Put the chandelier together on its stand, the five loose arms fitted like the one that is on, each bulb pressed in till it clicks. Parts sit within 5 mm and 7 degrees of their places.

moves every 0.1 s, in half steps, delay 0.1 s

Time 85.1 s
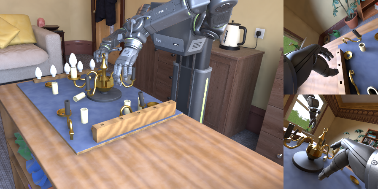C523 R453599571507573433468437429081t512489603i519587605m506590605r491534555l482533550e487566682 L486580467500600500545500589036t513485605i520436606m505436605r492466556l482467550e564505469

R476510511511522486500
R480508510510520487500e479470501
R484506508509516489500e494492501
R485504509509516489500e511514499
R485504509507516491500e531538499
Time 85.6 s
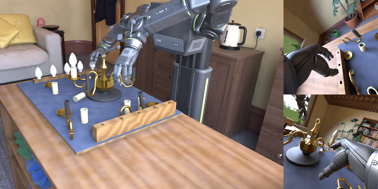C523 R448602573506577437453446430081t512489603i519587605m506590605r491534555l482533550e482558683 L486580467500600500545500589036t513485605i520436606m505436605r492466556l482467550e564505470

R484506510507518491500e544556496
R481506511507518491500e546562493
R480506512509520489500e550570485
R478508516512528484500e556582478
R472510519515536481500
